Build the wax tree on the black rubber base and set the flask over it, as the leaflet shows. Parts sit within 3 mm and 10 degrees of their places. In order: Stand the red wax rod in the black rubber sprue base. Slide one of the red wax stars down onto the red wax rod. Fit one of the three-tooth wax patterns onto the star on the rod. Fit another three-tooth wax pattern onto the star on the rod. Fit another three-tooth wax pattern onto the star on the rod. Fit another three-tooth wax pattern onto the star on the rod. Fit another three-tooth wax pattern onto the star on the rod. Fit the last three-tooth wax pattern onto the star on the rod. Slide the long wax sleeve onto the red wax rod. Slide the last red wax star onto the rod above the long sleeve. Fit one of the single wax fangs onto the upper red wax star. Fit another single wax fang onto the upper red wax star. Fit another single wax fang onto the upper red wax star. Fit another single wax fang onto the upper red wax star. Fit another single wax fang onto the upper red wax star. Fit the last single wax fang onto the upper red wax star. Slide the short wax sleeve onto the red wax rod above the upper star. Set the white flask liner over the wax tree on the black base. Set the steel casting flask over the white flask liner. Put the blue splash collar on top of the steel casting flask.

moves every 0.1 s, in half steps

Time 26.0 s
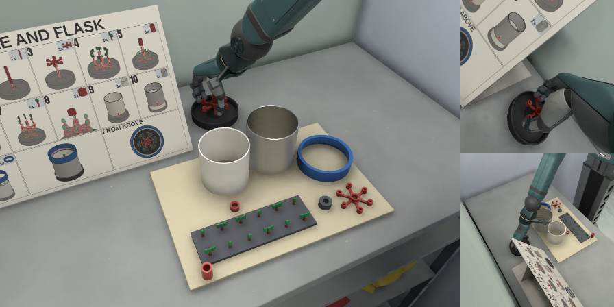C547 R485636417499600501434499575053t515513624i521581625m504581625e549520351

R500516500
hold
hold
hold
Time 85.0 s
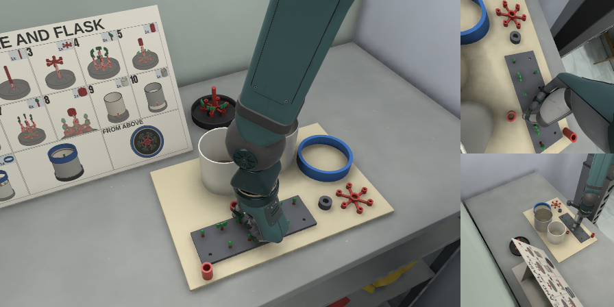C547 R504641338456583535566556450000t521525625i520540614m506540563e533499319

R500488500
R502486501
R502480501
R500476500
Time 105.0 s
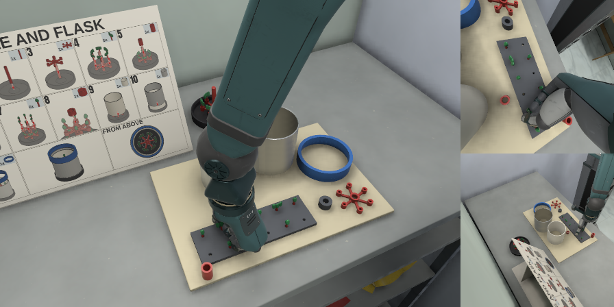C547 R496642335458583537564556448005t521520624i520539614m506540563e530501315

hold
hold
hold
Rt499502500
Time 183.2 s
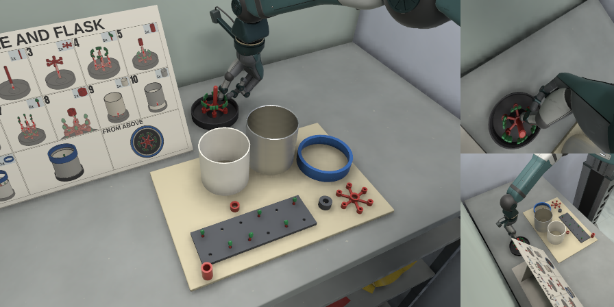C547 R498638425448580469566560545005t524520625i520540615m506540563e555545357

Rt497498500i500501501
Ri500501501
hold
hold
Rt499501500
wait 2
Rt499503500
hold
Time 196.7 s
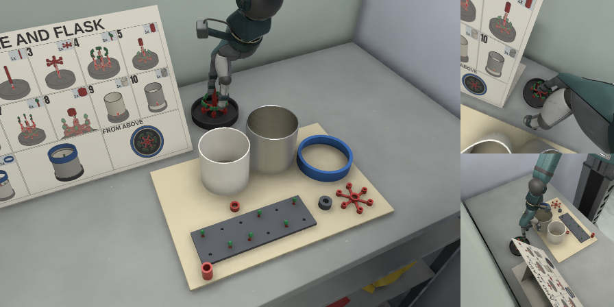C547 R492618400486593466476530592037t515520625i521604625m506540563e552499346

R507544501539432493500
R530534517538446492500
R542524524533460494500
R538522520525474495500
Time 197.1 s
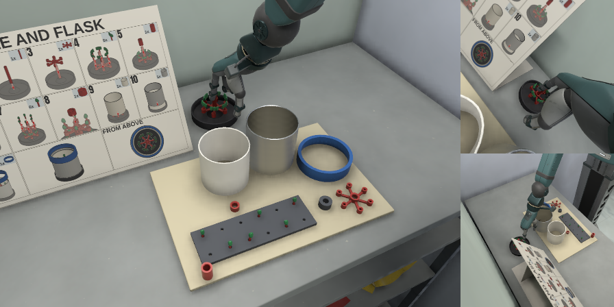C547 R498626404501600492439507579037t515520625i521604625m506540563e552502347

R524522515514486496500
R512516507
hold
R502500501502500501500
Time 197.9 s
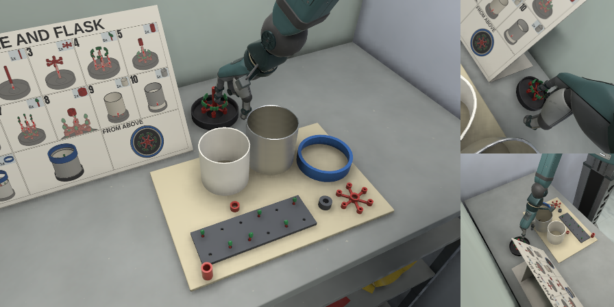C547 R500629406503600497436504577037t515520625i521604625m506540563e553504349

R500512503
R499512504
R500512503
R500510500
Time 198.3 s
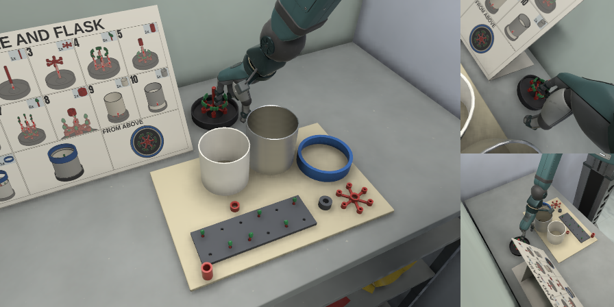C547 R500632407503600497436504577037t515520625i521604625m506540563e552506350

R500506500
R500504497
hold
R500502497
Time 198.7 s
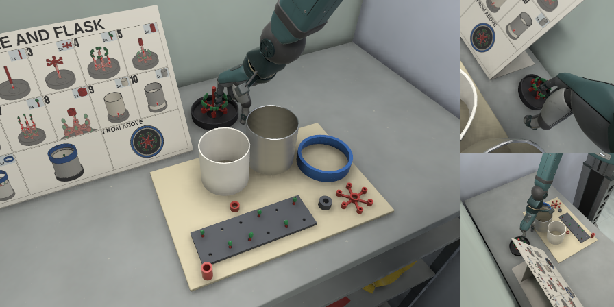C547 R500633406503600497436504577037t515520625i521604625m506540563e552507350

hold
R501500498
hold
hold
hold
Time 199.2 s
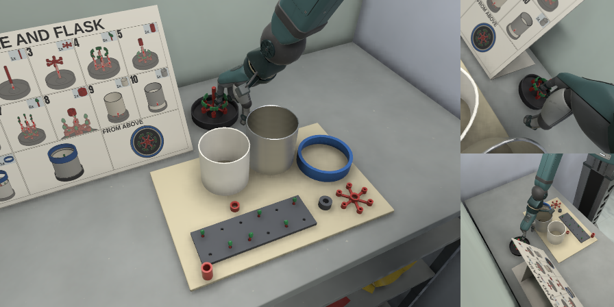C547 R500633406503600497436504577037t515520625i521604625m506540563e552507350

hold
hold
R500500497
hold
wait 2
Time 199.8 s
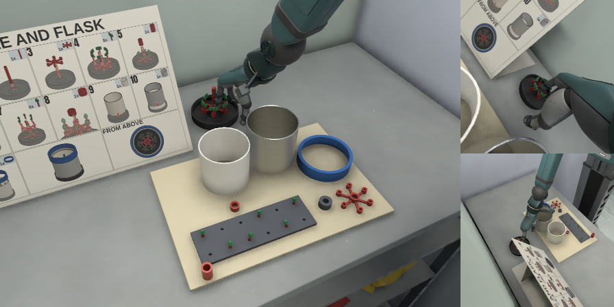C547 R500633406503600497436504577037t515520625i521604625m506540563e552507350

hold
R500498497
hold
hold
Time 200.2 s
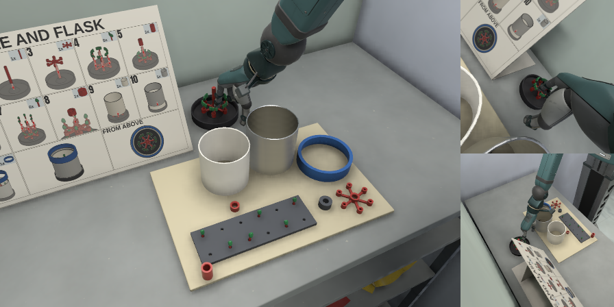C547 R500633405502600497436504577037t515520625i521604625m506540563e552506350

hold
hold
R500498503
R500496503
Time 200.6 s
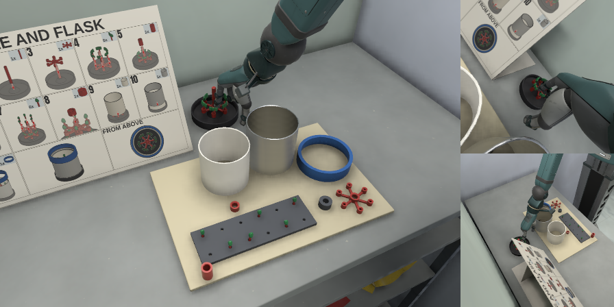C547 R500633405502600497436504577037t515520625i521604625m506540563e552506350

R500492503
R500486500
R500484500
R498486499
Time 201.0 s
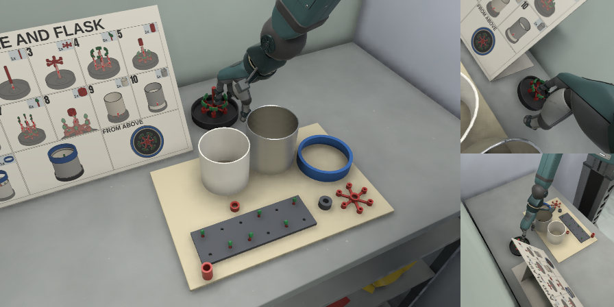C547 R500630406502600497436504577037t515520625i521604625m506540563e552504349

R491492498502498501500
R483496499503498503500
R481502505505498504500
R484504510505500504500
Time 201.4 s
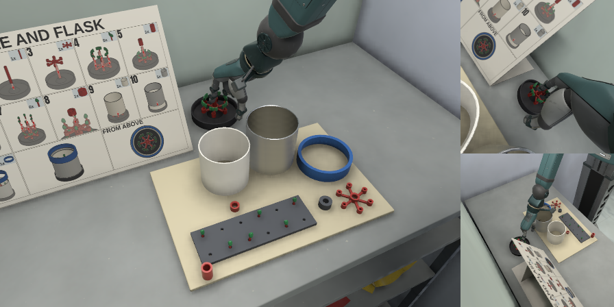C547 R498629406501600498435502576037t515520625i521604625m506540563e552505349

R491504508503500503500
hold
hold
hold
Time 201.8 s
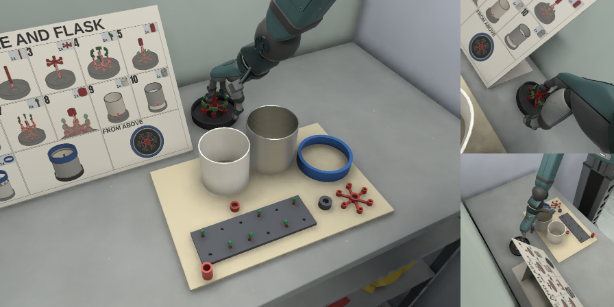C547 R496630407500600500435500576037t515520625i521604625m506540563e551506349

R502504501
R503510503
R504512501
R502510501
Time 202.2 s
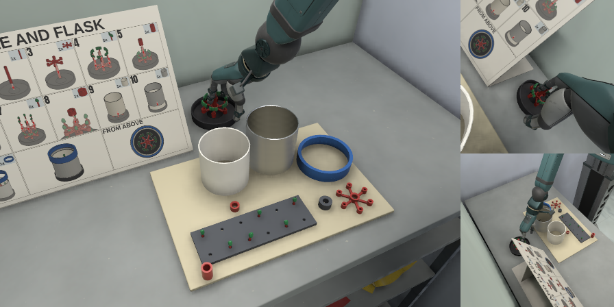C547 R496632407500600500435500576037t515520625i521604625m506540563e551507349

R500510500
R500510500
hold
R500504500
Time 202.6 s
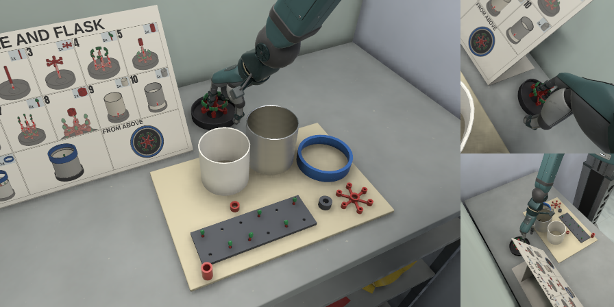C547 R496634407500600500435500576037t515520625i521604625m506540563e551509350

R498502499
hold
R498500499
R496500499
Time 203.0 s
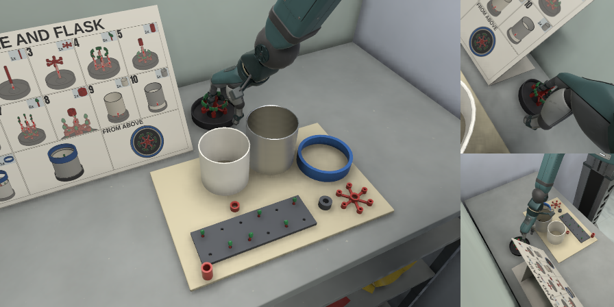C547 R496634407500600500435500576037t515520625i521604625m506540563e551509350

hold
hold
R498500499
hold
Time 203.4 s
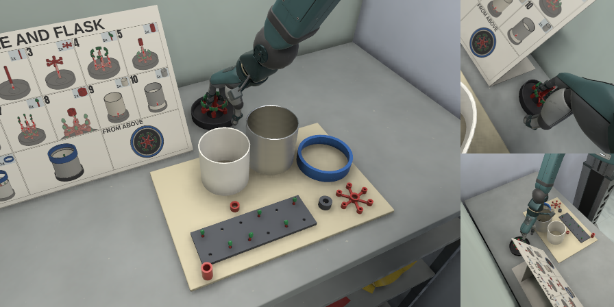C547 R495634407500600500435500576037t515520625i521604625m506540563e550509350

hold
hold
hold
hold
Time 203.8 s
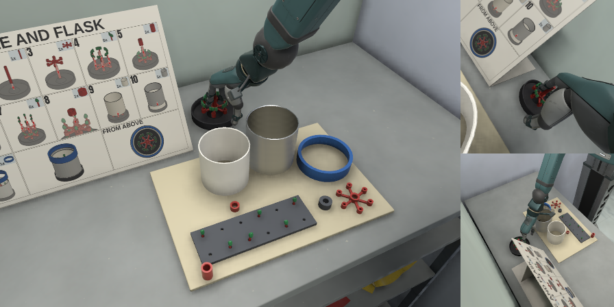C547 R495634407500600500435500576037t515520625i521604625m506540563e550509350

hold
hold
hold
hold
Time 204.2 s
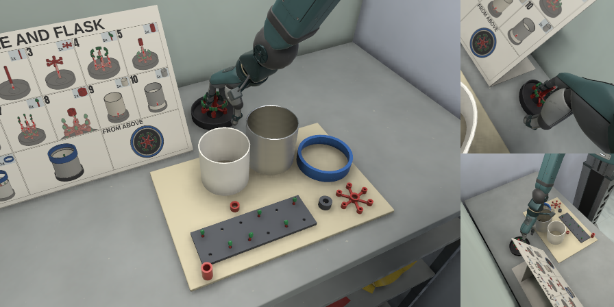C547 R495634407500600500435500576037t515520625i521604625m506540563e550509350

hold
R502496501
R504494501
R504488501
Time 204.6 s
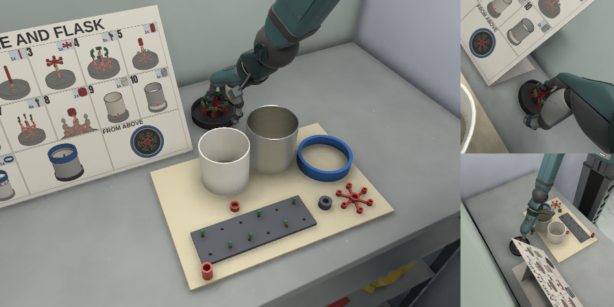C547 R496633407500600500435500576037t515520625i521604625m506540563e551509349

R502484501
R499482502500496497500
R497484503499492492500
R494484511497484482500
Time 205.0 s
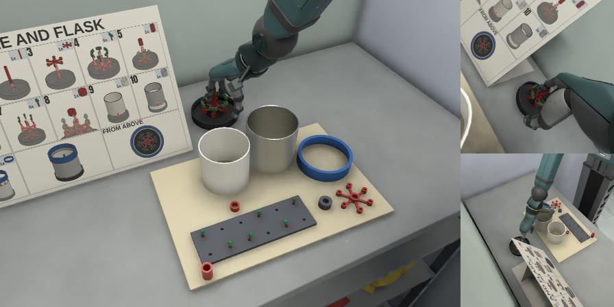C547 R496630408504600500432503573037t515520625i521604625m506540563e551506349

R493484518496474473500
R492484522493470471500
R494486523493470471500
R497488526492470472500
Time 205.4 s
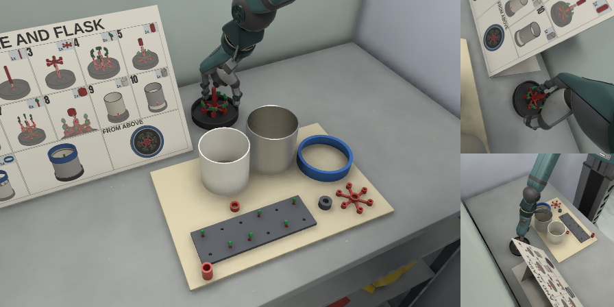C547 R495627412525597498420522557037t515520625i521604625m506540563e551510350

R500488526492472475500
R502490523492474478500
R502494517493478484500
R501496511495488491500
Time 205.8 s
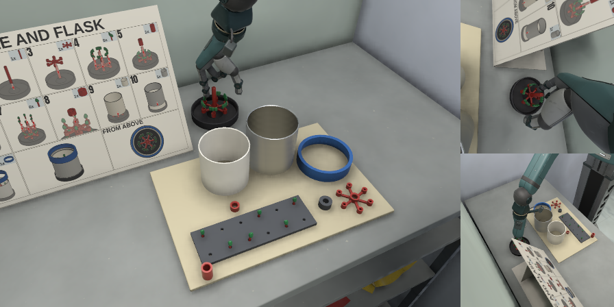C547 R496625416539592498416536541037t515520625i521604625m506540563e550518352

hold
hold
hold
R501506498
R501512498
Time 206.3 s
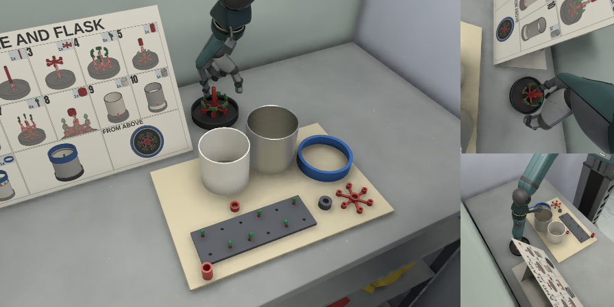C547 R496625417539592498416537540037t515520625i521604625m506540563e550519352

R501514498
R500512500
R500512500
R500510500
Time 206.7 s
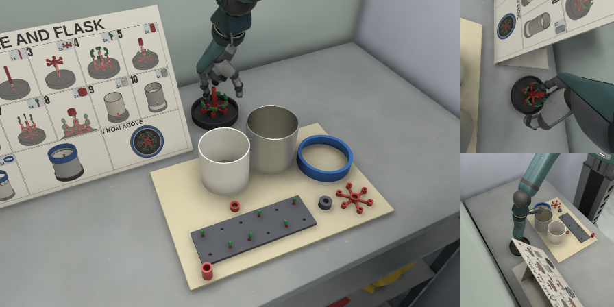C547 R496627417539592498416537540037t515520625i521604625m506540563e550521352

R500506500
R499502502
hold
R497500500
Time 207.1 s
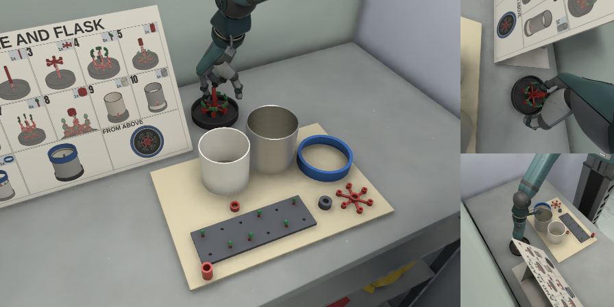C547 R496629417539592498416537540037t515520625i521604625m506540563e549522352

R496500502500498500500
hold
hold
hold
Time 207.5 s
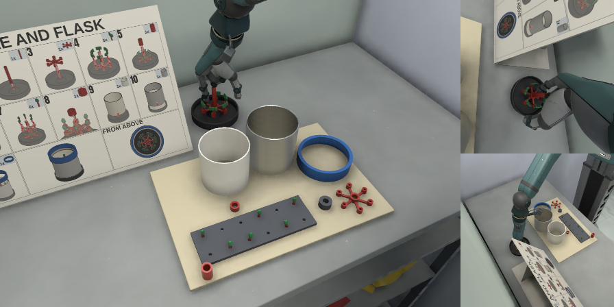C547 R495629417539592498416537540037t515520625i521604625m506540563e549523352

R500500500
hold
hold
hold
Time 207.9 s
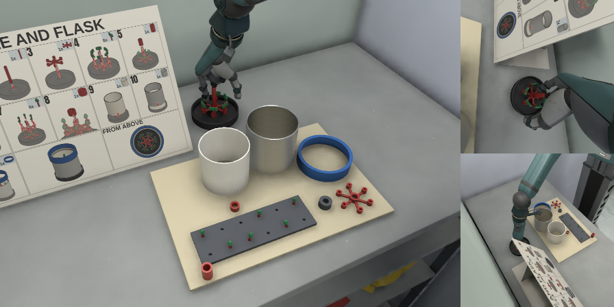C547 R495629417539592498416537540037t515520625i521604625m506540563e549523352

hold
hold
hold
hold
